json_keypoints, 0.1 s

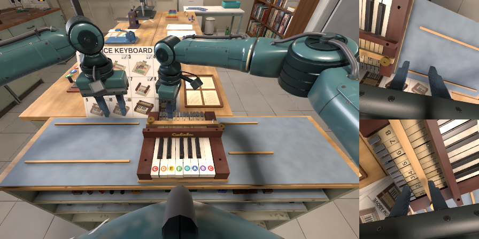R 519 28 128, 0 0 -100, -98 21 0, 36. L 454 194 182, 0 0 -100, -12 99 0, 39. Base. Head 0 45. Camera 111 0 488, 71 0 -70, 0 -100 0
{"right": {"points": [518.7, 28.3, 247.6, 546.4, 22.6, 127.6, 491.6, 34.1, 127.5]}, "left": {"points": [454.3, 194.0, 301.9, 450.7, 223.7, 182.0, 457.5, 165.3, 181.7]}, "base": [0.0, 0.0, 0.000], "head": [0.001, 0.780]}

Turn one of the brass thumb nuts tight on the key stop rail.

{"right": {"points": [524.8, -27.8, 248.6, 553.1, -26.3, 128.6, 497.1, -28.9, 128.5]}, "left": {"points": [464.4, 175.9, 300.8, 450.9, 202.3, 180.9, 479.1, 150.7, 180.8]}, "base": [-0.1, -0.1, 0.000], "head": [0.002, 0.780]}
